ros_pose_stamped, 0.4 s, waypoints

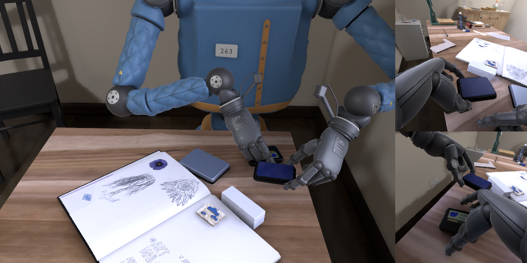R 415 47 13, -11 47 -87, 99 13 -6, 70, tips 17 -12 122, 29 104 124, 6 44 75, -13 40 66. L 542 91 53, -12 -63 -77, -99 8 8, 37, tips 16 -10 124, 27 -82 125, 6 -45 64, -14 -43 56. Camera 1109 -91 570, -82 -4 -58, -4 100 -1
right_pose: {position: {x: 0.4155, y: 0.0473, z: 0.0133}, orientation: {x: -0.644, y: -0.723, z: -0.144, w: 0.205}}
right_gripper: {position: 0.0696}
right_thumb: {thumb_x: 0.0167, thumb_y: -0.0121, thumb_z: 0.1221}
right_index: {index_x: 0.0289, index_y: 0.1042, index_z: 0.1238}
right_middle: {middle_x: 0.0056, middle_y: 0.0438, middle_z: 0.0745}
right_ring: {ring_x: -0.0131, ring_y: 0.0403, ring_z: 0.0661}
left_pose: {position: {x: 0.5419, y: 0.0908, z: 0.0529}, orientation: {x: 0.646, y: -0.682, z: 0.201, w: 0.277}}
left_gripper: {position: 0.0369}
left_thumb: {thumb_x: 0.0161, thumb_y: -0.0101, thumb_z: 0.1237}
left_index: {index_x: 0.0267, index_y: -0.0816, index_z: 0.1251}
left_middle: {middle_x: 0.0056, middle_y: -0.0453, middle_z: 0.0638}
left_ring: {ring_x: -0.0135, ring_y: -0.0426, ring_z: 0.0564}

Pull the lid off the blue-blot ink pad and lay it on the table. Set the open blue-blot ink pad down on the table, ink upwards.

right_pose: {position: {x: 0.4160, y: 0.0428, z: 0.0216}, orientation: {x: -0.644, y: -0.723, z: -0.144, w: 0.205}}
right_gripper: {position: 0.0703}
right_thumb: {thumb_x: 0.0164, thumb_y: -0.0131, thumb_z: 0.1222}
right_index: {index_x: 0.0289, index_y: 0.1048, index_z: 0.1239}
right_middle: {middle_x: 0.0056, middle_y: 0.0434, middle_z: 0.0747}
right_ring: {ring_x: -0.0135, ring_y: 0.0402, ring_z: 0.0663}
left_pose: {position: {x: 0.5353, y: 0.0923, z: 0.0435}, orientation: {x: 0.646, y: -0.682, z: 0.201, w: 0.277}}
left_gripper: {position: 0.0215}
left_thumb: {thumb_x: 0.0231, thumb_y: -0.0504, thumb_z: 0.1135}
left_index: {index_x: 0.0237, index_y: -0.0427, index_z: 0.1131}
left_middle: {middle_x: 0.0056, middle_y: -0.0454, middle_z: 0.0638}
left_ring: {ring_x: -0.0134, ring_y: -0.0427, ring_z: 0.0563}
